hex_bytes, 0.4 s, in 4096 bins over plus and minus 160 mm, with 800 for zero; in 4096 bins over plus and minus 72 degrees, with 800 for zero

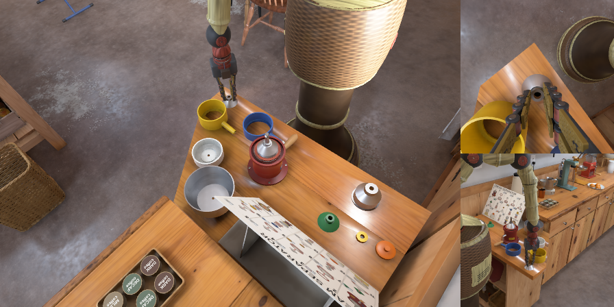R -106 879 860, 0 100 0, 98 0 20, 22. Base. Camera 921, -9 83 55, 99 11 0

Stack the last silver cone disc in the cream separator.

77A81953A800800800E0F800800800
